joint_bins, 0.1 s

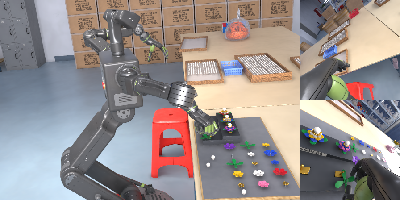R joints 95 65 -122 140 -142 91 -55, 353 -293 47, 0 0 -100, 75 -66 0, 14, tips 17 27 106, 17 67 107, 6 43 74, -10 40 66, -21 39 60. L joints 60 121 -49 124 104 -56 11, 313 456 254, 0 0 -100, -100 0 0, 96, tips 15 12 123, 21 -106 124, 4 -106 125, -13 -107 122, -28 -104 102. Torso joints 348. Base. Camera -154 -1725 815, 17 92 -35, 97 -21 -9

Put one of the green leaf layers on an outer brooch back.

125 126 127 126 126 127 130 36 128 128 128 128 128 128 128 128 128 128 128 128 128 128 128 128 128 128 128 128 128 128 255 128 128 128 128 128 128 128 128 128 128 128 128 128 128 128 128 128 128 128
